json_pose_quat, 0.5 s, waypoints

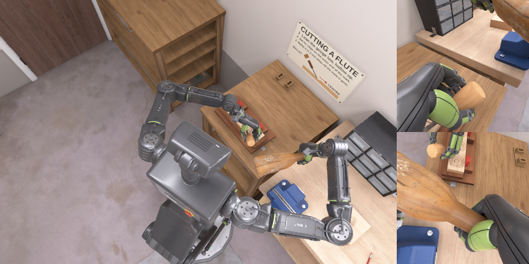R 402 -309 1066, -38 -14 -91, 59 72 -36, 0, tips 15 49 120, 22 51 126, 4 43 122, -13 47 122, -27 48 108. L 407 -59 981, -42 -32 -85, -59 81 -2, 32, tips 15 -23 124, 22 -70 125, 4 -69 125, -12 -65 121, -28 -67 109. Base. Camera -173 -203 2278, 33 26 -91, 59 -81 -2
{"right": {"position": [0.402, -0.309, 1.066], "rotation": [0.158, -0.346, -0.914, 0.138], "gripper": 0.000, "thumb": [0.015, 0.049, 0.120], "index": [0.022, 0.051, 0.126], "middle": [0.004, 0.043, 0.122], "ring": [-0.013, 0.047, 0.122], "little": [-0.027, 0.048, 0.108]}, "left": {"position": [0.407, -0.059, 0.981], "rotation": [0.258, 0.293, -0.916, 0.095], "gripper": 0.032, "thumb": [0.015, -0.023, 0.124], "index": [0.022, -0.070, 0.125], "middle": [0.004, -0.069, 0.125], "ring": [-0.012, -0.065, 0.121], "little": [-0.028, -0.067, 0.109]}, "base": [0.000, 0.000, 0.000]}

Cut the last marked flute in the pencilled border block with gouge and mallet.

{"right": {"position": [0.402, -0.309, 1.068], "rotation": [0.166, -0.344, -0.915, 0.132], "thumb": [0.026, 0.085, 0.095], "index": [0.018, 0.017, 0.104], "middle": [0.006, 0.035, 0.117], "little": [-0.027, 0.048, 0.109]}, "left": {"position": [0.406, -0.058, 0.981], "gripper": 0.018, "thumb": [0.019, -0.059, 0.111], "index": [0.021, -0.049, 0.118], "middle": [0.004, -0.059, 0.122], "ring": [-0.012, -0.061, 0.120], "little": [-0.028, -0.068, 0.109]}}
